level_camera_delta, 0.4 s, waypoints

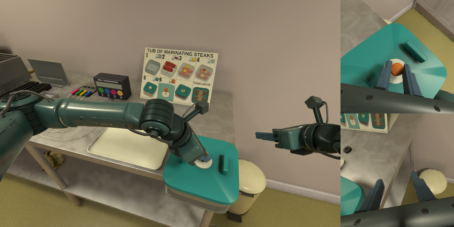R 313 358 356, -21 64 73, 97 3 26, 55. L 96 367 285, 58 79 18, 30 0 -95, 22. Base. Head 14 38. Camera 1328, 0 61 79, 100 0 0

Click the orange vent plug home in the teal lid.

R500500500500500500500 L499512499500500500494 B500500500 E500500
